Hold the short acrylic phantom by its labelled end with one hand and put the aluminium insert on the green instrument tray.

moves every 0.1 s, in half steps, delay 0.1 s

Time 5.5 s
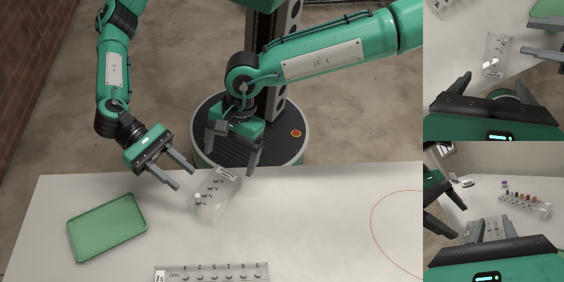C550 R483651347576526441439500421040e428635472 L505656361485597479418500558100e601571377

R500496507 L499496506
hold
hold
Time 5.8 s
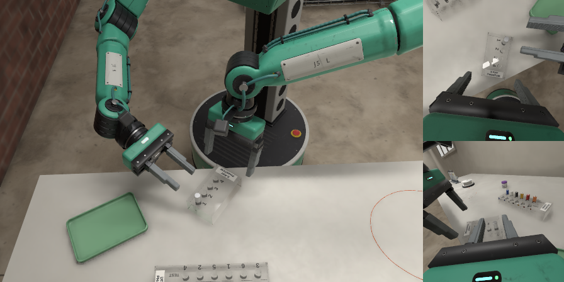C550 R483651347576526441439500421040e428635472 L505656362485597479418500558100e601571377

R499496503
hold
R501498502 L501500502
R504502499 L498512501
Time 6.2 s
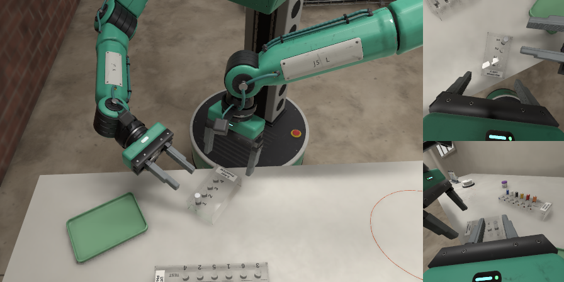C550 R483651347576526441439500421040e428635473 L505656362485597479419500558100e601571377

R509508496 L497530499
R516516492 L494552499
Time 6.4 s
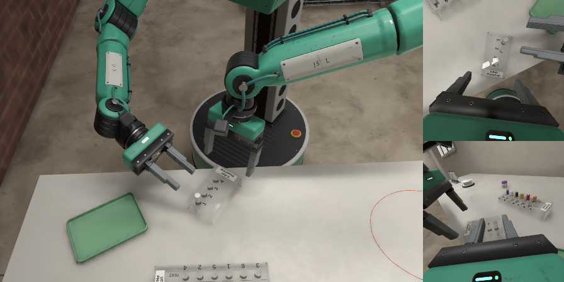C550 R484651347576526441439500421040e428635472 L505657362485597479419500558100e600572377

R520524487 L493566497
R520526487 L495558496e482542491
